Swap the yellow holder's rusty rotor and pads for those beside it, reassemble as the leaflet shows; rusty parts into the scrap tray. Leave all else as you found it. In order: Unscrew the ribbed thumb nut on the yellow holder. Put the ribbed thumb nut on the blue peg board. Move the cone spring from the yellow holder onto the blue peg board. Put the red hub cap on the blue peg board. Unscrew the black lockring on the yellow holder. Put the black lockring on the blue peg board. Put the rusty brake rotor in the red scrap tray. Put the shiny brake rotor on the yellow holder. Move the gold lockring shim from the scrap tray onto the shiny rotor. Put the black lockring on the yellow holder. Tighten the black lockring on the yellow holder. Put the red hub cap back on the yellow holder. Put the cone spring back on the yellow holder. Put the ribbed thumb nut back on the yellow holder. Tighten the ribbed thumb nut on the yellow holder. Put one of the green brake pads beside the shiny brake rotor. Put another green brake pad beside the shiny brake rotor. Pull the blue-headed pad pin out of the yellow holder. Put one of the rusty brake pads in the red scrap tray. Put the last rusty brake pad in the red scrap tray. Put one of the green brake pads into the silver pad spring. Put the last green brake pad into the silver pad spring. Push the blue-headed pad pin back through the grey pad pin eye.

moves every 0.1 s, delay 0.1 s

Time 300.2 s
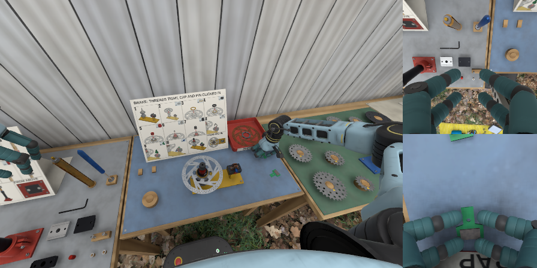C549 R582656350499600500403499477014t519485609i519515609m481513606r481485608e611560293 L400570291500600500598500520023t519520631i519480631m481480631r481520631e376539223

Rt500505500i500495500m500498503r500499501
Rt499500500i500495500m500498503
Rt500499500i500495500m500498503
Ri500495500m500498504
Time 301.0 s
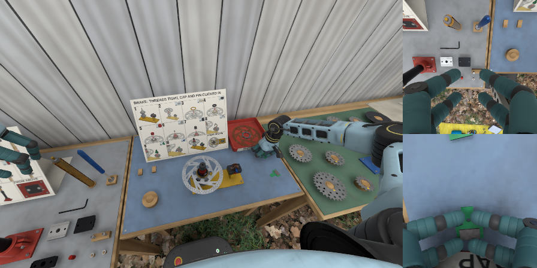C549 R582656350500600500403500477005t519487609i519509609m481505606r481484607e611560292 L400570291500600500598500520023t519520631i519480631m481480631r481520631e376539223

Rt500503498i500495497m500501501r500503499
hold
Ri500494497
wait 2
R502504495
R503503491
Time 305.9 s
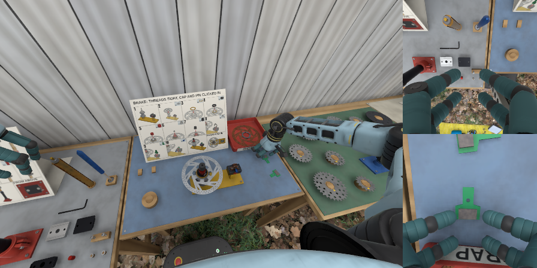C549 R582651348500600499405500468028t519478609i519522609m481522610r481478610e613558289 L400570291500600500598500520023t519520631i519480631m481480631r481520631e376539222

R501517505
R501515503
R500510500
hold
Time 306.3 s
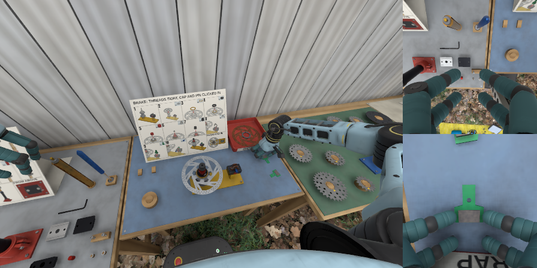C549 R582656349500600499404499472028t519478609i519522609m481522609r481479609e611560291 L400570291500600500598500520023t519520631i519480631m481480631r481520631e376539222

hold
Rt500500501m500501501r500499501
Ri500501501
hold
Rt500504501i500496501m500496501r500504501
hold
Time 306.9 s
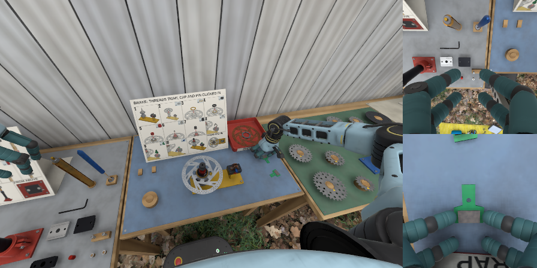C549 R582656350500600500404500472027t519478608i519521608m481521608r481479608e611560292 L400570291500600500598500520023t519520631i519480631m481480631r481520631e376539223

Rt500504501i500496501
R501505499t500500501i500500501m500500501r500500501
Rt500505497i500492495m500494496r500506496
Rt500510493i500484489m500486490r500514490
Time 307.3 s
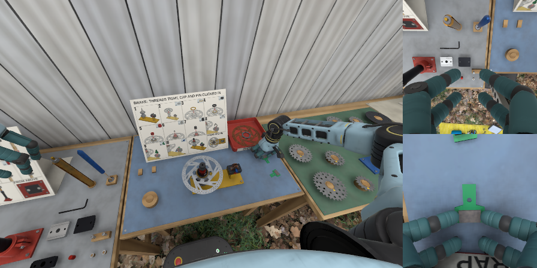C549 R582656350500600499404500472022t519481609i519519609m481518608r481482608e611560292 L400570291500600500598500520023t519520631i519480631m481480631r481520631e376539223

Rt500514490i500480484m500482486r500518486
Rt500513491i500480485m500487489r500513489
Rt500515491i500479485m500493497r500507497
Rt500514492i500480487m500497500r500503500
R501504499t500513492i500481487r500502500
R501503499t500512494i500482489m500498500r500502500
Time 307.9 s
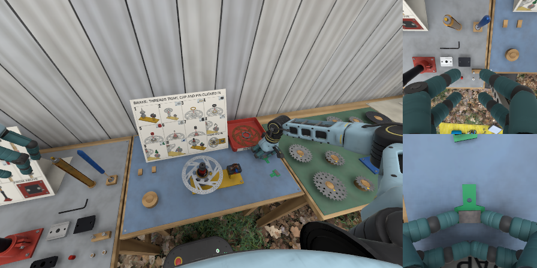C549 R582656350500600499404500472022t519481608i519519608m481506602r481494602e611561292 L400570291500600500598500520023t519520631i519480631m481480631r481520631e376539223

R501502499i500483490m500499499r500501499
R501500499t500511494i500484490m500499499r500501499
R501498499t500510495i500484491
R501494499i500485492m500501500r500499500
R501489499t500509495i500486492e502493499
R500485499m500501501r500499501
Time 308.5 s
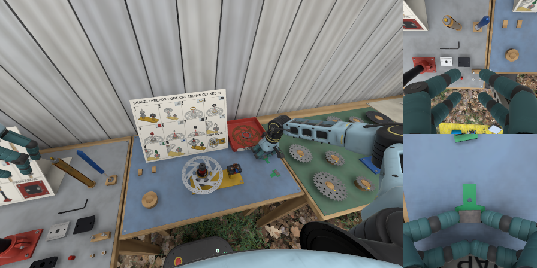C549 R582655349500600499404500472022t519481609i519519609m481507603r481493603e611560291 L400570291500600500598500520023t519520631i519480631m481480631r481520631e376539222

R500486499t500507496i500487491m500501501r500499501
Ri500487492m500501501r500499501
Rm500502501r500498501
Rt500507497i500488493
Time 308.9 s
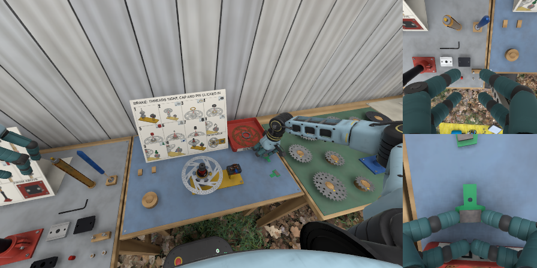C549 R582652349500600499404500472022t519482608i519520610m481508604r481492604e612558290 L400570291500600500598500520023t519520631i519480631m481480631r481520631e376539222

hold
R500499499i500487492
R500495499t500507496
R499476499500499500500i500488492
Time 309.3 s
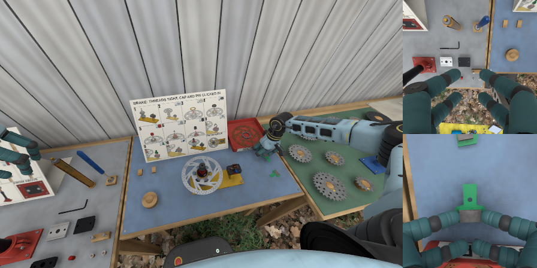C549 R582652349500600499404500472022t519481609i519519610m481509604r481491604e612558290 L400570291500600500598500520023t519520631i519480631m481480631r481520631e376539222

R495455497500496500500
R479448490500483500500
R461452482500468500500
R444465474500454500500
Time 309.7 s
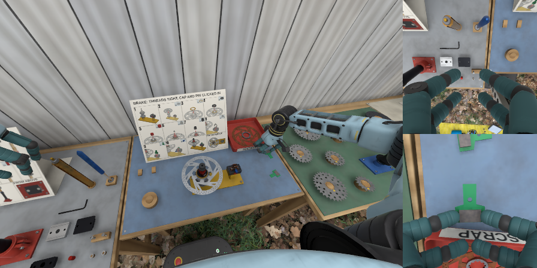C549 R580641348500600500405500467022t519481609i519519610m481509604r481491604e614555287 L400570291500600500598500520023t519520631i519480631m481480631r481520631e376539222

R433475470499446500500
R428482467499442500500e484494521
R426484466499440501500e479493525
R426485466499440501500e473493529
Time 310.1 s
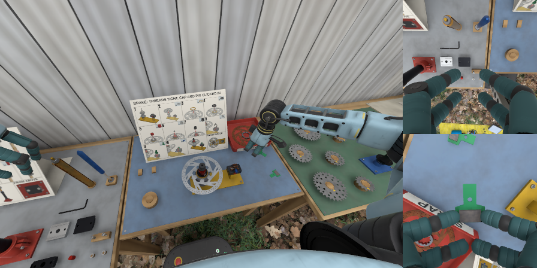C549 R561631341500600500436500424022t519481609i519519610m481509604r481491604e613553290 L400570291500600500598500520023t519520631i519480631m481480631r481520631e376539222

R426485465499439501500e468493531
R427485465500439501500
R427486466500440501500
R429490467499442501500
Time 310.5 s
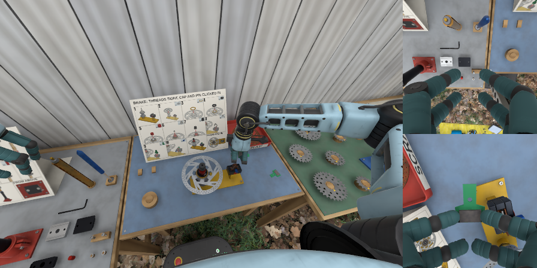C549 R537626330501600500497500400022t519481609i519519610m481509604r481491604e603550300 L400570291500600500598500520023t519520631i519480631m481480631r481520631e376539222

R435496469499447501500
R454509477499462501500
R474519486500478501500
R490521494
